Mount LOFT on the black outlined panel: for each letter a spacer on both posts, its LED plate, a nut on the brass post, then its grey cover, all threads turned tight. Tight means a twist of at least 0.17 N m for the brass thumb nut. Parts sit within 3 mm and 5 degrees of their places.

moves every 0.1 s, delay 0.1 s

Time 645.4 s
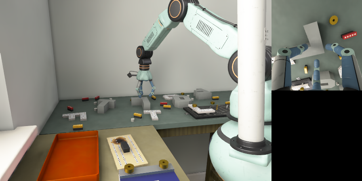C515 R514579530500600500564500577057t500464646i531518646m468518647e552468467

hold
hold
R500510500
R500518500
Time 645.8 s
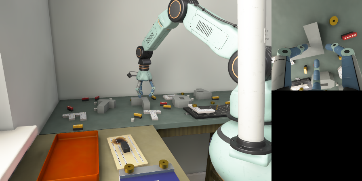C515 R514581530500600500563500578057t500464646i531518646m468518647e551469468

R500518500
R500512500
hold
hold
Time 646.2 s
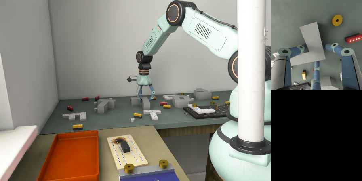C515 R514586530500600500563500578057t500464646i531518646m468518647e550472469

hold
R500501500t500511500i490495500m510494500
Rt500505499i493496498m507496498
Rt500503500i497499500m503498500
Rt500503499i496498499m505497499
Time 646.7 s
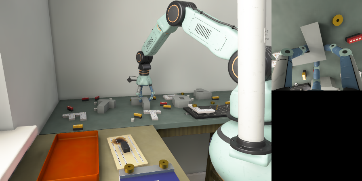C515 R514587530500600500563500578045t500469646i526515646m474515646e550472469

Rt500514496i485491495m516491494
Rt500522492i475485488m526485487
R500499500t500524490i472484485m528484484
R500498500i473484485
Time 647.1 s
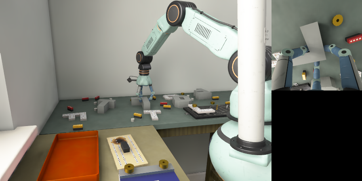C515 R514587530500600500563500578040t500472646i524514646m476514646e550472469

R500495499
R500490499
R502483499500498500500
R504476498500495500500
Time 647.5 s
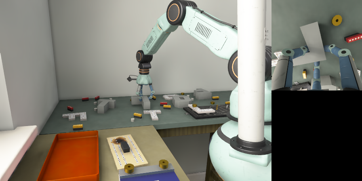C515 R514583530500600500563500578040t500472646i524514646m476514646e551470468

R509472494500488500500
R516473489500479500500
R522478486500473500500
R524486485499469500500
